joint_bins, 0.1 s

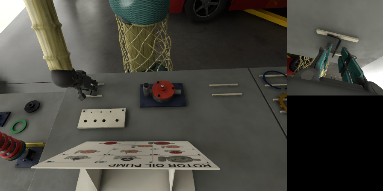R joints 137 31 -21 105 -11 -55 4, 505 -541 34, -44 25 -86, -49 -87 0, 30. Torso joints 667. Base. Camera 1091 -475 632, -55 20 -81, 42 91 -6

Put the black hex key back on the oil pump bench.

132 127 126 129 128 125 128 68 128 128 128 128
